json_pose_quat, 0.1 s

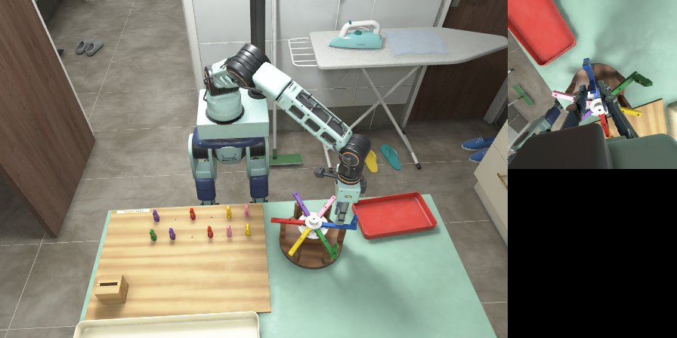R 495 357 168, 0 1 -100, 99 -15 0, 26. Base. Camera 1163 82 1131, -67 1 -74, 4 100 -2
{"arm": {"position": [0.495, 0.357, 0.168], "rotation": [0.004, -0.760, -0.650, -0.003], "gripper": 0.026}, "base": [0.000, 0.000, 0.000]}

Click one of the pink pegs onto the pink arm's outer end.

{"arm": {"position": [0.489, 0.343, 0.204], "rotation": [0.004, -0.757, -0.653, -0.003], "gripper": 0.038}}
